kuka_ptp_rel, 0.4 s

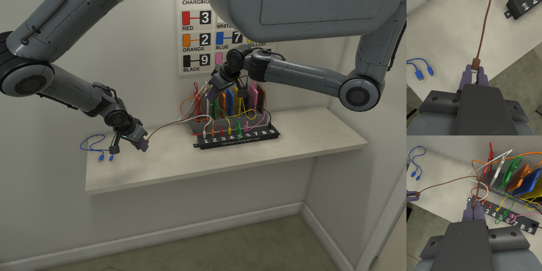R joints -3 7 -40 103 5 -64 4, 417 26 1003, 45 28 -84, 53 -84 0, 6. L joints 1 56 -47 92 -24 -15 37, 350 300 876, 32 -33 -89, -72 -70 0, 15. Torso joints 748. Base. Camera -553 337 1514, 80 -23 -56, -27 -96 1

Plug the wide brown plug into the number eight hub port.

R: PTP_REL {A1 -7.78, A2 3.54, A3 13.13, A4 7.50, A5 -6.17, A6 1.56, A7 2.40}
R: GRIP(0.0)
L: PTP_REL {A1 -5.17, A2 -4.92, A3 0.64, A4 1.85, A5 13.67, A6 8.90, A7 -6.09}
L: GRIP(0.0)
